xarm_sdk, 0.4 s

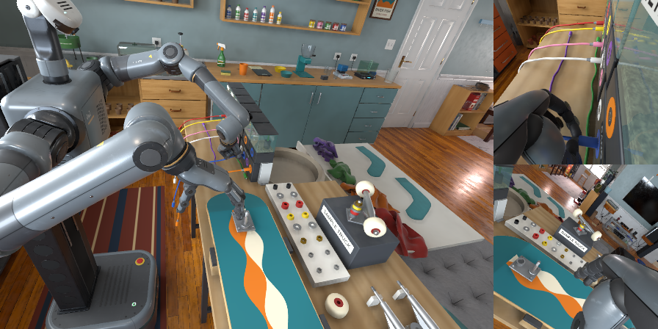R 446 -420 1174, 0 0 -100, 100 0 0, 96, tips 17 -13 122, 29 106 123, 6 107 125, -18 107 121. L 616 64 977, 56 3 -83, 50 -81 31, 0, tips 15 -39 107, 24 -54 111, 6 -45 63, -14 -43 56. Base. Camera 393 -826 1570, 24 79 -56, 97 -21 12
right.set_servo_cartesian([445.5, -420.3, 1174.2, -179.8, 0.3, 90.0])
right.set_gripper_position(850)
right.move_thumb(16.8, -12.7, 121.9)
right.move_index(29.1, 106.0, 123.5)
right.move_middle(5.6, 107.0, 124.6)
right.move_ring(-18.0, 106.8, 121.1)
left.set_servo_cartesian([615.8, 63.6, 976.5, 159.2, -28.0, 41.7])
left.set_gripper_position(0)
left.move_thumb(14.6, -38.5, 106.9)
left.move_index(24.5, -53.7, 111.0)
left.move_middle(5.6, -45.3, 62.8)
left.move_ring(-13.6, -42.9, 56.4)
base.move(0.0, 0.0, 0.0)

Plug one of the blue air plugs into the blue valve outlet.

right.set_servo_cartesian([444.9, -420.6, 1174.4, -179.8, 0.2, 89.9])
left.set_servo_cartesian([614.5, 62.4, 977.5, 159.1, -28.2, 41.6])
left.move_thumb(19.3, -49.2, 101.2)
left.move_index(23.5, -40.2, 102.0)
left.move_middle(5.6, -45.3, 62.7)
left.move_ring(-13.4, -42.2, 56.3)
